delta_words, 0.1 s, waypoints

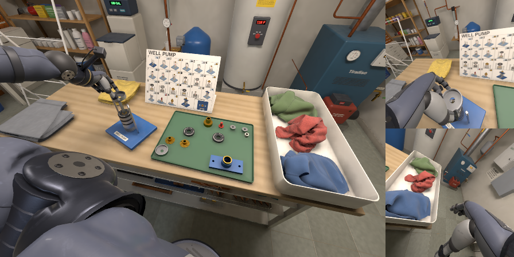R 537 313 107, 0 100 0, 59 0 81, 96, tips 15 -12 123, 21 106 124, 4 106 125, -13 107 122, -28 104 102. L -305 355 519, 35 93 14, 37 0 -93, 35, tips 15 -12 124, 15 -79 126, 6 -45 62, -10 -42 56, -22 -41 51. Base. Head 36 47. Camera 587, 0 73 68, 100 0 0

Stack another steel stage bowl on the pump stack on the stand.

R near 1 L left 10 down 6 away 6 ccw 3 close 15t501484498i502516498m500500500r500500500l501501500 B500500499 E500500
